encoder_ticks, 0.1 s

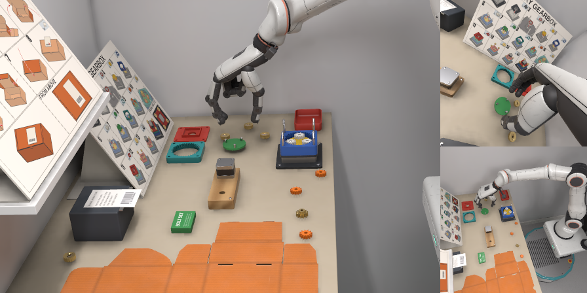R joints 34 18 100 20 37 -56, 628 -295 899, -1 1 -100, 99 -16 -1, 65, tips 21 24 177, 34 110 178, 9 109 178, -14 57 93, -30 55 85. Torso joints 405. Base. Camera 423 1433 1677, 13 -89 -44, -99 -11 -9
2439,2252,3187,2273,2469,1416,65,21,24,177,34,110,178,9,109,178,-14,57,93,-30,55,85,405,0,0,2048

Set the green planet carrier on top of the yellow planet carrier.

2426,2282,3181,2274,2408,1480,72,21,19,177,33,113,178,9,113,178,-14,57,93,-30,55,85,405,0,0,2048
